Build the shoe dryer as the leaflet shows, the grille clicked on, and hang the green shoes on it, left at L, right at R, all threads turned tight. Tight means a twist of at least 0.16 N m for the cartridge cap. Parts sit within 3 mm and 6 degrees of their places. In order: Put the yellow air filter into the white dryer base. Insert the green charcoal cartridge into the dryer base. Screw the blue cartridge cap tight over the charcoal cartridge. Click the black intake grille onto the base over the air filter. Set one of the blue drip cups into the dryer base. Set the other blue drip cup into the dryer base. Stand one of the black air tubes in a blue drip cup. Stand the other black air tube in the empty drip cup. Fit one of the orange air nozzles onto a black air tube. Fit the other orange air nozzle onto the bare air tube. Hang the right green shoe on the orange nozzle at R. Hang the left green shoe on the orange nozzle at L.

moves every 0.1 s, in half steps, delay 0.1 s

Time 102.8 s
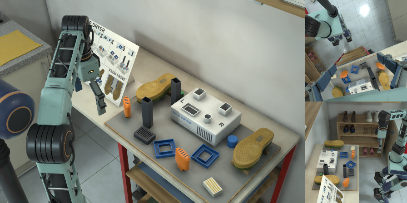C543 R444707474500600500439500579138e437664391

hold
R500496500
R500486500e500486500
R500474500e500472500
R500462500e500462500
R500452500e501460502
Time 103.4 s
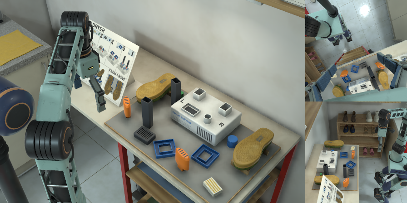C543 R444704474500600500439500579138e437662391

R500448500e501458504
R500456500e501458502
R500460500e500458500
R500462500e500460500
R500458500e500458500
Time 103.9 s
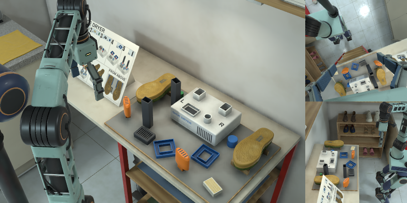C543 R444690474500600500439500579138e437651392

R500458500e500458500
R500460500e500458500
R500458500e500458500
R500458500e500458500
R500460500e499460498
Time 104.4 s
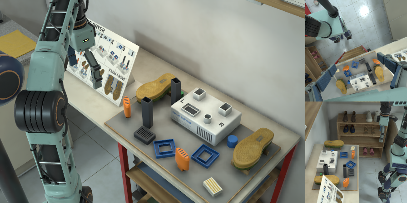C543 R444679474500600500439500579138e437639392

R500460500e499458498
R500462500e499456498
R500472500e499458496
R500484500e499474496
hold
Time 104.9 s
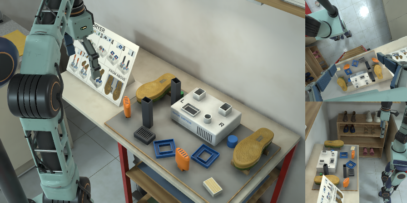C543 R444669474500600500439500579138e437628392

hold
R500498500
hold
hold
Re510498498
hold
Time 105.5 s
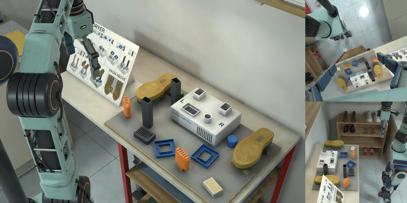C543 R444669474500600500439500579138e436627391

hold
hold
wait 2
B502501501
B510504505
B524509513
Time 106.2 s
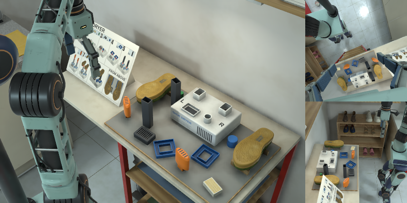C543 R444669474500600500439500579138e438626391

B538515520
B548519525
B551520526
B550520526
B543517522
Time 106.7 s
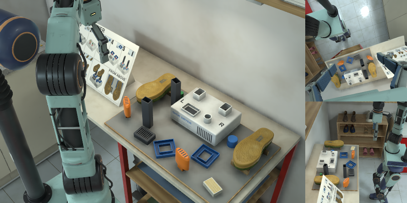C543 R447669491500600500434500575138e448626410

B531512517
B516506509
hold
hold
hold
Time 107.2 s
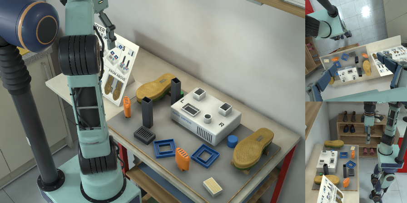C543 R450669508500600499429501571138e455626425

hold
hold
hold
R501502502
R506512515
R513526529500502500494
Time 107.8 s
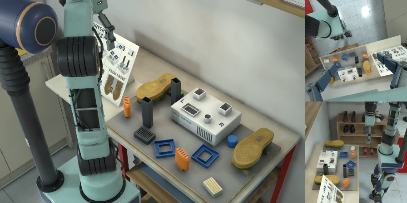C543 R450669507500600500429500571138e454626424

R528546547500504500500
R547564557500506500491
R568576551500506500500
R584582535502506499495
R594580512502506499500
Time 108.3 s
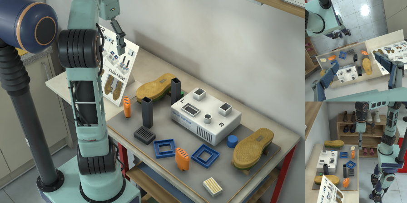C543 R460683519500600499432501573127e454627433

R602576492502506499496
R606572480502506499500
R606566469502506499496
R602564464
R602568460501504497496
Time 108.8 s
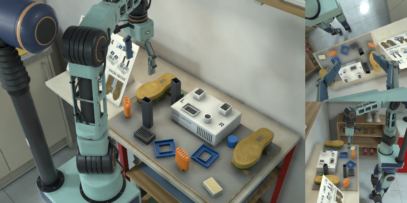C543 R484702518499600499436500577117e457627436

R600570454501506497500
R596570447501506497496
R588570437499506498500
R581568431499506498495
R576570423499506498500
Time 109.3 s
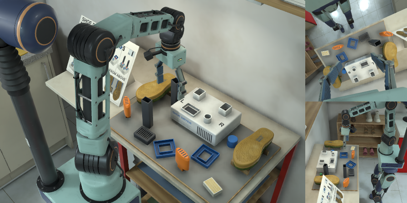C543 R513722504499600500440500580106e460628438

R567568417501506497496
R560570409501506497500
R554570405499506498496
R552568406
R550566406499504498496e531510525
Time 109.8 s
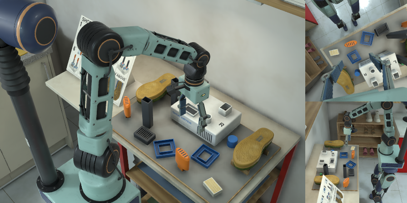C543 R530741481500600500444499583093e466629440

R550568405499506498500
R549568409499506498497
R547568414499506498500
R540566425
R528558445499502498500
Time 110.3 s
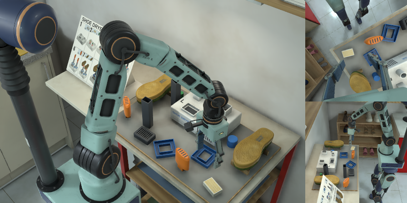C543 R544760456500600501448499585086e478633447

R519552461497502499500
R512540481
R506526493500502500500
R500512500
R498506501
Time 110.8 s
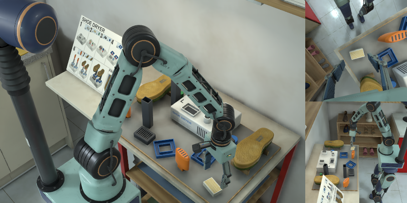C543 R549772447499600500449500586086e489638451

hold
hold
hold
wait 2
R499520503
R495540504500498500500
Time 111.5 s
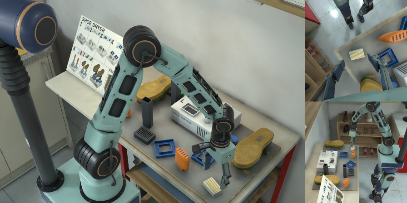C543 R548773447500600500450500586086e490638451

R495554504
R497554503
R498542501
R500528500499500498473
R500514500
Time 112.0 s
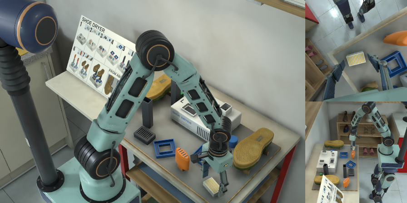C543 R548786448500600500449500586086e498644454

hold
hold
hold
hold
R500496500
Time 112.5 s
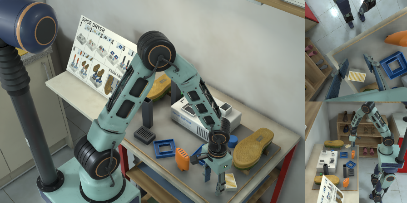C543 R548787448500600500449500586059e499644454

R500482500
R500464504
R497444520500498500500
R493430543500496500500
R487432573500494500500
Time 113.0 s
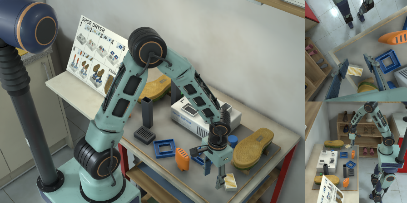C543 R547780450500600500448500586059e493641453

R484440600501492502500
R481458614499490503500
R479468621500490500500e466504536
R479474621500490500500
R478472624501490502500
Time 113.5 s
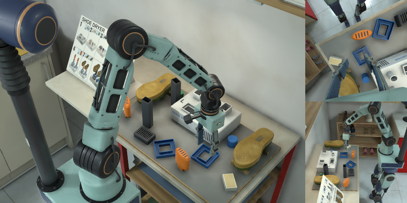C543 R542765479500600500441500581059e480637458

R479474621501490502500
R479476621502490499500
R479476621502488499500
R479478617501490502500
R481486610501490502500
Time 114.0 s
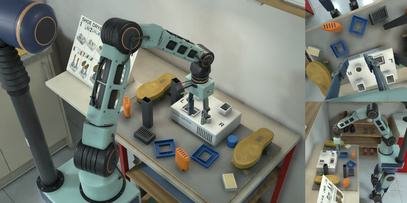C543 R537758512500600499434501575059e475641469

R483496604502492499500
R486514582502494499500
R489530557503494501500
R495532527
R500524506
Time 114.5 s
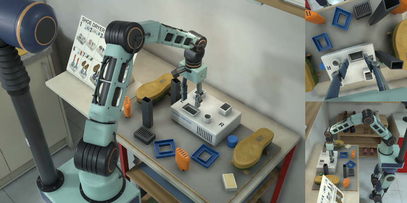C543 R533760533499600499429500571059e476649480

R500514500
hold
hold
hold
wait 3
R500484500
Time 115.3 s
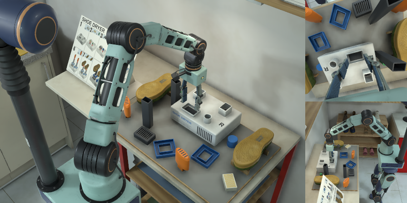C543 R533763534499600500429500570059e477651482

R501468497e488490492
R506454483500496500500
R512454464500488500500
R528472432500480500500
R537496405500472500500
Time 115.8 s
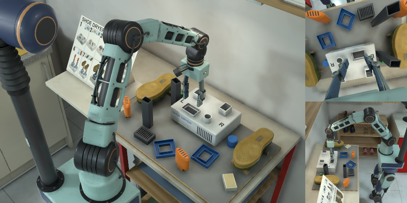C543 R535754528500600500425500566059e475647477

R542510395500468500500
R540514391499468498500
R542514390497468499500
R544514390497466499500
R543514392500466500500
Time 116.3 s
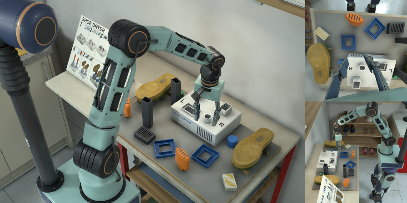C543 R546756499500600500409500541059e481640464

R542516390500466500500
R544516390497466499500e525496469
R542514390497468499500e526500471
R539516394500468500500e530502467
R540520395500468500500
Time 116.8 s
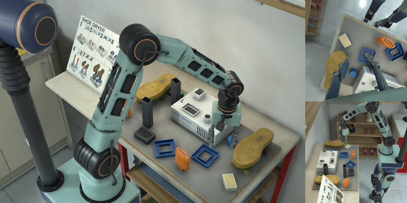C543 R558761470500600500401500511059e488639454

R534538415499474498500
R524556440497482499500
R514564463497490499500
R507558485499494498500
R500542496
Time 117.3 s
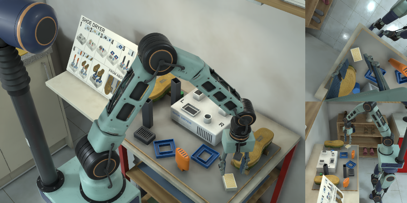C543 R564773452500600500400500493059e500643448

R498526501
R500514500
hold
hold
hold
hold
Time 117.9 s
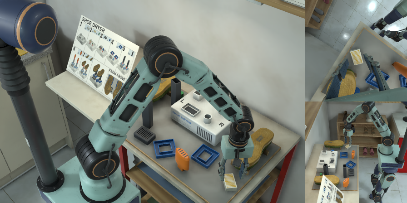C543 R564778452500600500400500492059e503646449

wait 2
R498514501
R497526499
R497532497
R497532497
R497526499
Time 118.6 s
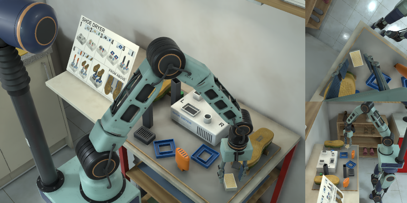C543 R564783452500600500400500492059e506647450

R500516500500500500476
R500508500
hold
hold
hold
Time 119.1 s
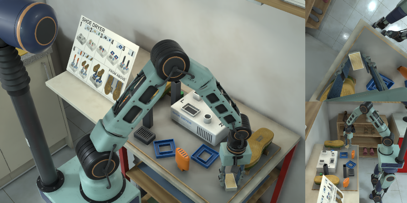C543 R564787452500600500400500492040e508649450

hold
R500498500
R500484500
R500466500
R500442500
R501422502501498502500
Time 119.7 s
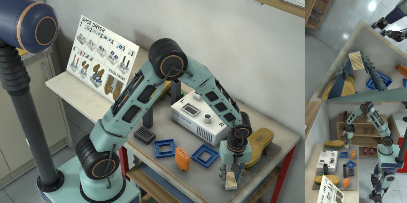C543 R564783452501600500400501492039e506647449

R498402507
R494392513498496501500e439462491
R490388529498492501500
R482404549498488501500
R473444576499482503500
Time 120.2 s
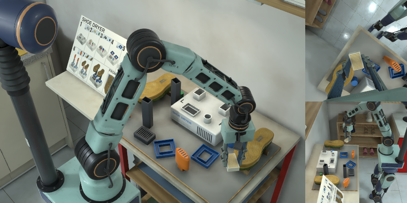C543 R563758455501600500401501488039e491637446

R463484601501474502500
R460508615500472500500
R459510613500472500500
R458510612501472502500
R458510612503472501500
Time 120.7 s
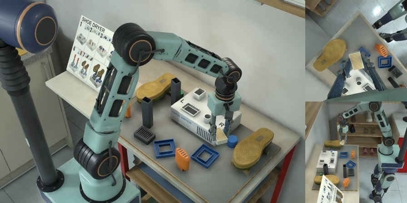C543 R553751480500600499406500467039e485636450

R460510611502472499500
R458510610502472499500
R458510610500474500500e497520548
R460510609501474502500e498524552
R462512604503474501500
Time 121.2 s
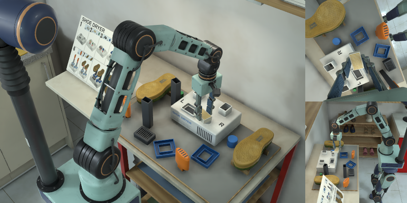C543 R542754510500600499417500444039e484640462

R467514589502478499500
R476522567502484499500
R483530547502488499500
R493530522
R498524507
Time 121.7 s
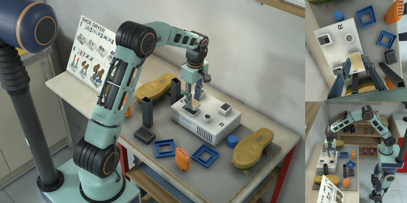C543 R534759532500600499429499430039e485647473

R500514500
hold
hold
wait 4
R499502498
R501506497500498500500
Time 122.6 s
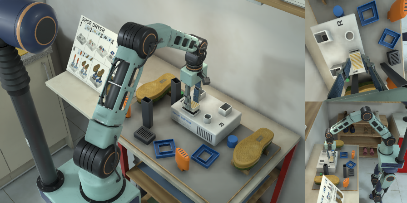C543 R534763533500600500429500429039e486649474

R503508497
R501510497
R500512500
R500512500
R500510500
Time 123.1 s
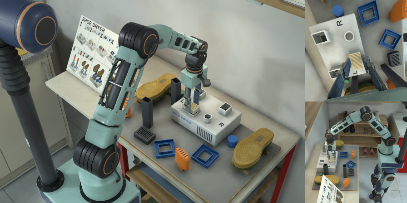C543 R535765532500600500430500429039e487649475

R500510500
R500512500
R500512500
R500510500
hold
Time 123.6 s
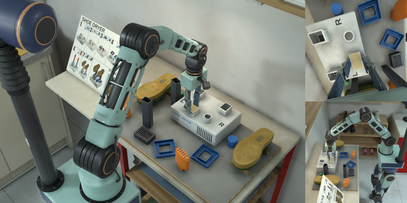C543 R535768532500600500430500429039e487650476

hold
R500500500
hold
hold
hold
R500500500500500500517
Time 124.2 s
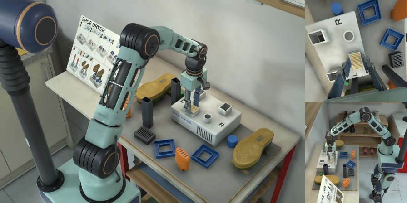C543 R535768532500600500430500429039e487650476

hold
hold
hold
R500496500
R500482500
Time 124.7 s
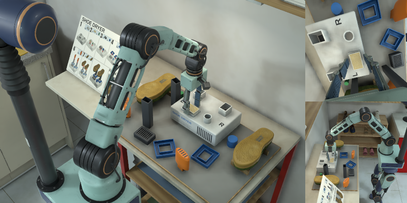C543 R535768532500600500430500429057e487650476

R502464506500504500500
R504446518500516500500
R510442537500530500496
R513454557500544500500
R515476563498550501496
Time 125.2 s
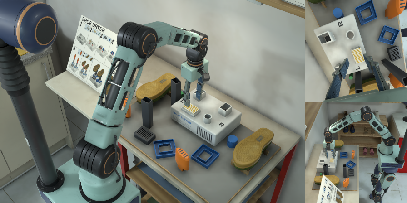C543 R536757536500600500422500437056e485649475

R513494557499546503500
R512502549500542500500
R509504548502540499500
R508504555502548499494
R505506564500566500500
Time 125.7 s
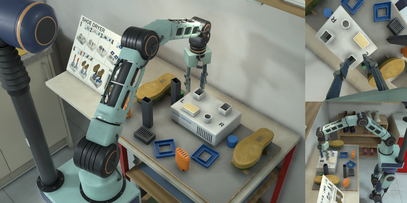C543 R539754551500600499403500475052e487659485

R495508568500576500496
R485508557502576499500
R478506544502570499500
R477504530500558500500
R474506521500550500496
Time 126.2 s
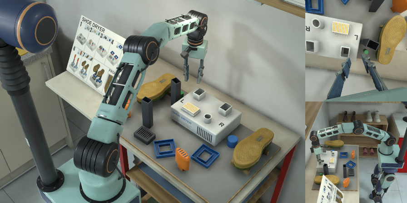C543 R537756566500600500408500539042e486672496

R470508518502550499500
R466518517502552499500
R465536515500556500500
R469552514500550500500
R480558510500532500500e481520518
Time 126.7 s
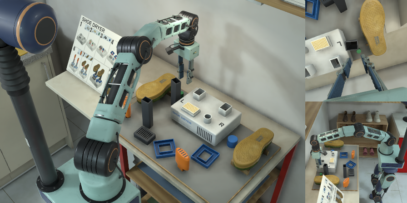C543 R529759571500600500433500574038e481674500

R491556503501516502497e489522515
R496542501e497516510
R500524500
R500510500
hold
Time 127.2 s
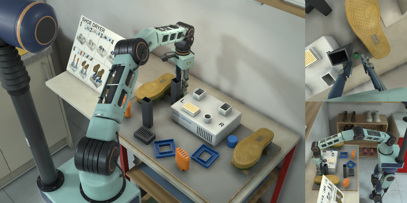C543 R525772573499600500450500587035e478679503

hold
hold
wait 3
R501512502
R501526502
R498536501
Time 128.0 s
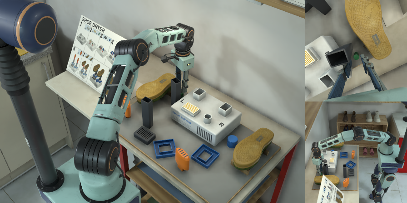C543 R526775573500600500450500587035e478679503

R500534500
R500526500
R500516500499500498479
R500508500
hold
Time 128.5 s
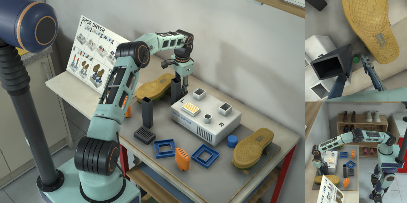C543 R525782573500600500450500587033e479683505

hold
hold
hold
R500496500
R500482500
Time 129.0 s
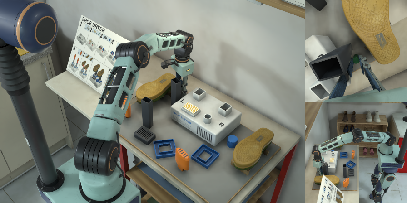C543 R525782573500600500450500587022e479683505

R500462500
R502436499
R507412495
R520398486
R535396479
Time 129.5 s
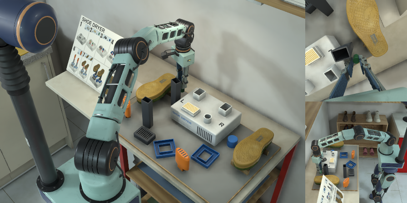C543 R527766572501600500450500587022e478677502

R546420470
R551450466
R554474463
R554488456
R556494432
